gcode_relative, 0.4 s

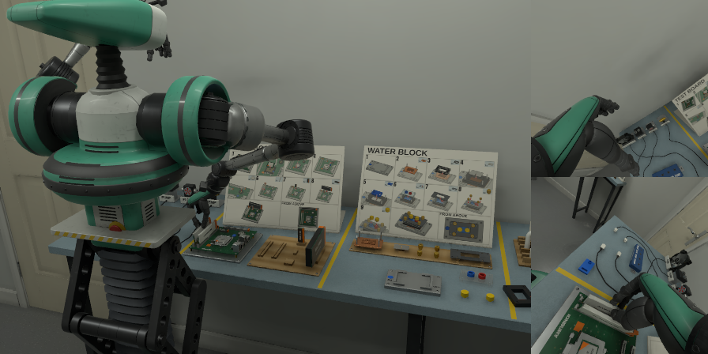R 382 26 70, -1 -3 -100, 9 100 -4, 2, tips 15 36 125, 26 52 126, 6 54 125, -10 43 56, -22 42 51. L 532 199 600, 0 0 -100, -100 0 0, 96, tips 15 12 123, 21 -106 124, 4 -106 125, -13 -107 122, -28 -104 102. Base. Camera -898 -684 735, 88 33 -33, 33 -94 -5

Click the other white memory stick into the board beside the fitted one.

T1 G91 G1 X-0.1 Y0.1 Z8.9 A0.0 B0.0 C-0.4 S0.0
T1 M100 (index) -1.2 -0.9 -1.0
